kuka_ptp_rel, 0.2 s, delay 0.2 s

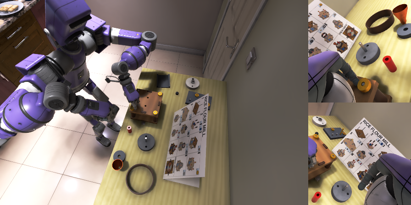R joints 137 69 -79 114 102 -77 12, 458 -215 1163, 0 0 -100, 80 61 0, 28, tips 15 17 124, 15 76 125, 6 44 74, -10 40 66. L joints 109 33 -85 129 50 -82 73, 434 -9 974, 0 0 -100, -91 41 0, 29, tips 15 -19 125, 14 -81 125, 7 -44 74, -10 -40 66. Torso joints 421. Base. Camera 798 -405 1786, -27 48 -83, 87 50 1

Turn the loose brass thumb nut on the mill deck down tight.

R: PTP_REL {A1 0.03, A2 -0.03, A3 0.01, A4 0.06, A5 -0.02, A6 -0.02, A7 0.09}
L: PTP_REL {A1 -0.08, A2 -0.84, A3 -0.02, A4 -0.32, A5 -0.20, A6 -0.34, A7 0.38}
L: GRIP(23.9)
L: SET_index({index_x -0.2, index_y 1.8, index_z 0.0})
